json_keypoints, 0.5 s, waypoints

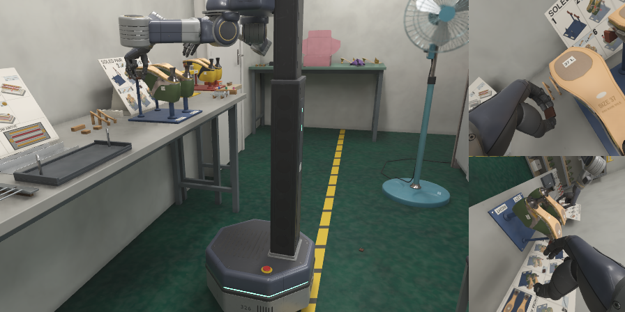R 464 -309 1123, 51 0 -86, -1 100 0, 58, tips 15 10 124, 24 84 125, 7 84 126, -10 40 66, -21 39 59. L 484 138 1054, 1 0 -100, -100 -1 -1, 18, tips 15 -29 124, 23 -61 126, 6 -62 125, -10 -42 56, -22 -42 51. Base. Camera -380 1421 1203, 31 -89 -32, -95 -32 -3
{"right": {"points": [403.6, -309.8, 1226.9, 464.4, -348.7, 1123.3, 463.9, -270.3, 1123.3], "thumb": [14.6, 10.2, 124.2], "index": [23.7, 83.5, 125.5], "middle": [6.6, 83.8, 125.7], "ring": [-9.6, 40.1, 66.0], "little": [-21.4, 39.2, 59.4]}, "left": {"points": [482.9, 137.8, 1173.8, 464.7, 138.1, 1053.7, 502.6, 138.6, 1054.0], "thumb": [14.8, -28.9, 124.1], "index": [23.4, -61.5, 125.6], "middle": [5.7, -62.2, 125.2], "ring": [-10.4, -41.8, 55.8], "little": [-22.0, -42.0, 50.9]}, "base": [0.0, 0.0, 0.000]}

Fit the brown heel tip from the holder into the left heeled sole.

{"right": {"points": [403.8, -310.5, 1226.9, 463.8, -349.5, 1122.9, 464.1, -270.9, 1123.2], "thumb": [14.6, 10.6, 124.2], "index": [23.7, 83.3, 125.5], "middle": [6.1, 84.4, 125.7], "ring": [-9.6, 40.2, 65.8], "little": [-21.3, 38.8, 59.0]}, "left": {"points": [404.8, 68.7, 1228.5, 393.7, 68.2, 1108.5, 416.9, 68.4, 1108.6], "thumb": [17.2, -46.6, 119.1], "index": [22.0, -51.5, 122.5], "middle": [5.5, -54.4, 122.2], "ring": [-10.1, -41.7, 56.4], "little": [-21.4, -41.7, 51.3]}, "base": [-0.1, 0.1, 0.000]}
